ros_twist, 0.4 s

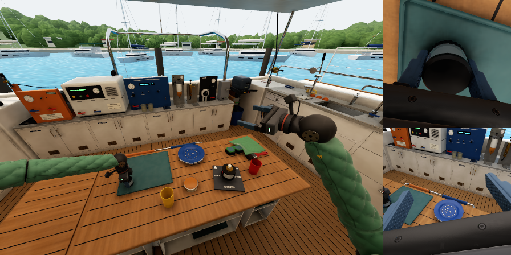R 630 -237 568, 76 63 -16, 65 -72 26, 110. L 685 433 28, 0 0 -100, 95 31 0, 57. Camera 151 1 811, 84 0 -54, 0 -100 0

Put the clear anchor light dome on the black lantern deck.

right_twist: {linear: {x: 0.000, y: 0.001, z: 0.000}, angular: {x: 0.00, y: 0.00, z: 0.00}}
right_gripper: {position: 0.110}
left_twist: {linear: {x: 0.004, y: -0.056, z: 0.113}, angular: {x: 0.00, y: 0.00, z: 0.21}}
left_gripper: {position: 0.047}
